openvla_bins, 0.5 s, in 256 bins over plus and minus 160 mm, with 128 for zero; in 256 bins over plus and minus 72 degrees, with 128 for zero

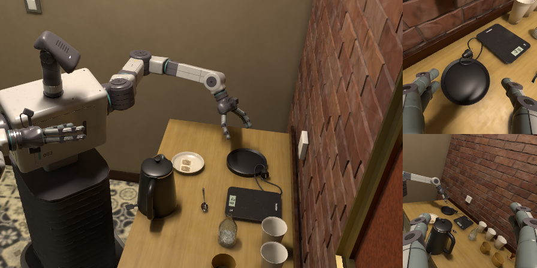R -373 -13 1298, 88 -18 45, 47 15 -87, 126, tips 0 -75 146, 12 74 147, -12 74 147. L 158 -19 1913, 45 89 4, -75 40 -53, 105, tips 0 63 149, 12 -59 149, -12 -59 149. Camera 1286, 5 -80 -60

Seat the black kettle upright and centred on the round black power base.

128 128 128 128 128 128 255 128 128 128 128 128 128 128 128 128 147 174 147 129 126 126 243 128 128 127 128 126 127 128 126 127
